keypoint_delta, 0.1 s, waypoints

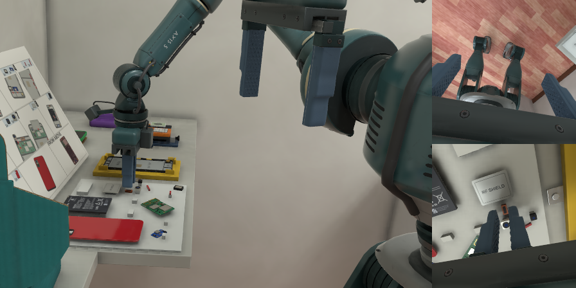R -152 387 895, 0 100 0, 5 0 100, 15. L 73 99 468, 0 100 0, -45 0 90, 110. Camera 421, 2 31 95, 100 -8 0

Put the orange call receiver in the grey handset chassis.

R500501500501499499500499499 L500500500500500500500500500
